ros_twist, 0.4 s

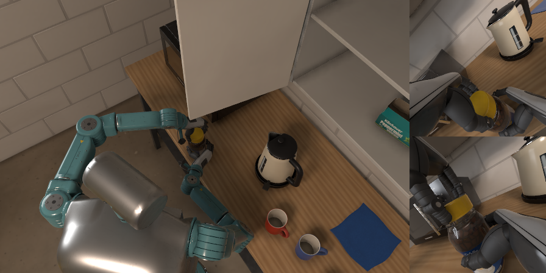R 540 -68 948, 76 55 -35, 58 -81 0, 64, tips 15 7 125, 22 85 125, 4 87 125. L 536 -71 1039, 0 0 -100, -74 67 0, 57, tips 17 -10 124, 20 -81 125, 4 -82 125. Camera -227 -322 2346, 50 14 -86, 22 -97 -3

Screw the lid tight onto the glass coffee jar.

right_twist: {linear: {x: 0.000, y: 0.000, z: 0.000}, angular: {x: 0.00, y: 0.00, z: 0.00}}
right_gripper: {position: 0.049}
right_thumb: {thumb_x: 0.000, thumb_y: 0.000, thumb_z: 0.000}
right_index: {index_x: 0.000, index_y: 0.000, index_z: 0.000}
right_middle: {middle_x: 0.000, middle_y: 0.000, middle_z: 0.000}
left_twist: {linear: {x: 0.001, y: -0.002, z: 0.000}, angular: {x: 0.00, y: -0.02, z: -0.29}}
left_gripper: {position: 0.057}
left_thumb: {thumb_x: 0.000, thumb_y: 0.087, thumb_z: 0.017}
left_index: {index_x: 0.001, index_y: -0.056, index_z: 0.010}
left_middle: {middle_x: -0.002, middle_y: -0.034, middle_z: 0.007}
